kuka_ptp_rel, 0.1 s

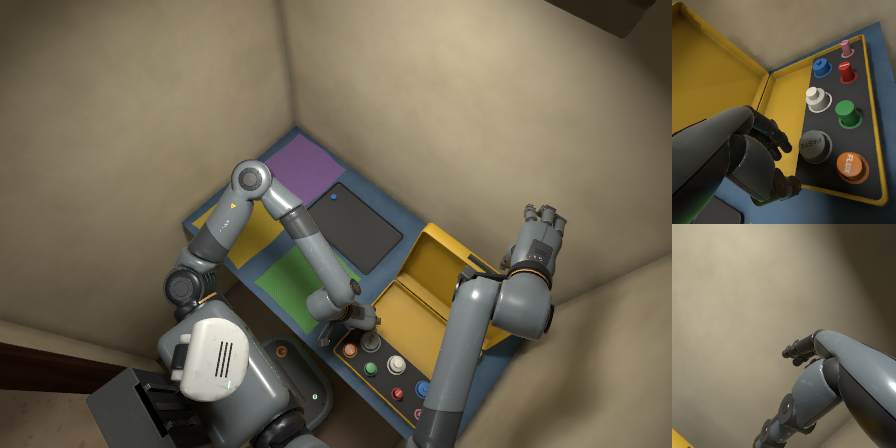R joints -30 145 61 79 122 -44 17, 648 -205 565, 44 16 -88, 83 29 47, 96, tips 17 -13 122, 29 106 123, 6 107 125, -18 107 121. L joints 109 44 -95 121 -111 50 -112, 378 -84 104, 1 6 -100, -73 69 3, 32, tips 17 -23 124, 26 -71 124, 6 -71 125, -13 -40 67. Torso joints 580. Camera 189 -209 1261, 27 33 -91, 77 -63 0

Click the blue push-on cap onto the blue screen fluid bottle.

L: PTP_REL {A1 0.33, A2 3.27, A3 -1.62, A4 1.09, A5 -0.12, A6 -0.96, A7 -0.13}
L: GRIP(31.5)
